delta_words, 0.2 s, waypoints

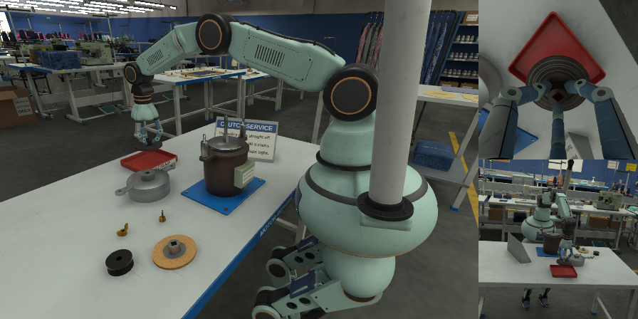R -343 368 905, -1 100 0, 32 0 95, 22, tips 0 -19 146, 16 9 146, -16 9 145. Base. Camera 467, 1 44 90, 100 -3 0

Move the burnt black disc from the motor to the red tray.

R left 2 down 21 near 1 tipaway 0 close 15t500520489i477484484m521487486 B500500500
